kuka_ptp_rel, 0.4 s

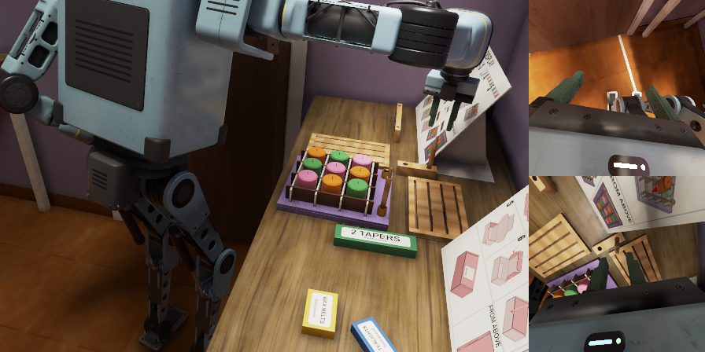R joints 79 94 -78 95 -90 77 -1, 335 -608 961, 0 0 -100, 5 -100 0, 32. L joints -36 8 -10 109 0 -25 3, 138 196 638, 52 -16 -84, -18 -98 7, 110. Torso joints 491. Base. Camera -746 -765 1447, 71 44 -55, 54 -84 3

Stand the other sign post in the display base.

R: PTP_REL {A1 -3.89, A2 -2.52, A3 -2.73, A4 -2.69, A5 -0.54, A6 -6.20, A7 -0.20}
L: PTP_REL {A1 -0.02, A2 0.02, A3 0.00, A4 0.00, A5 0.02, A6 0.05, A7 0.01}
